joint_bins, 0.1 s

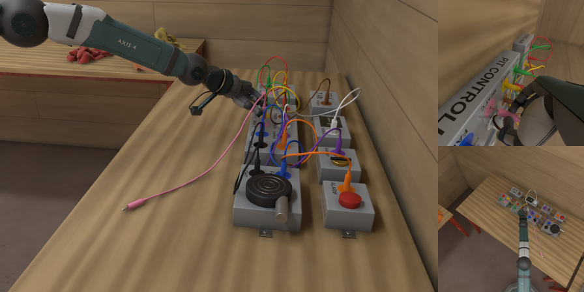R joints 48 79 39 0 -71, 618 -663 79, -1 -84 -55, 100 1 -5, 1, tips 18 35 106, 19 58 108, 6 45 63. Torso joints 681. Base. Camera -334 -837 481, 84 27 -46, 31 -95 0

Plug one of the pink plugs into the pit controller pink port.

128 129 128 128 128 0 128 128 128 128 128 128 128 128 128 128 128 128 128
